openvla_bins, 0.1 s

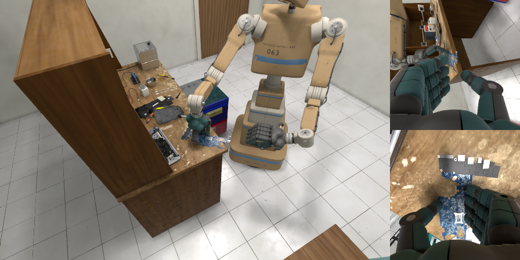R 24 33 1215, 8 66 75, 31 -73 61, 57, tips 0 -45 180, 43 38 183, 14 38 183, -14 38 183, -43 38 183. L 321 51 1131, -86 4 51, 39 69 61, 28, tips 0 28 180, 43 -25 183, 14 -25 183, -14 -25 183, -43 -25 183. Camera 953, -7 -67 -74

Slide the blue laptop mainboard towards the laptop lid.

126 127 128 127 129 129 68 128 130 128 128 127 128 128 127 128 128 127 128 128 127 128 128 128 128 128 128 128 46 128 128 128 128 128 128 128 128 128 128 128 128 128 128 128
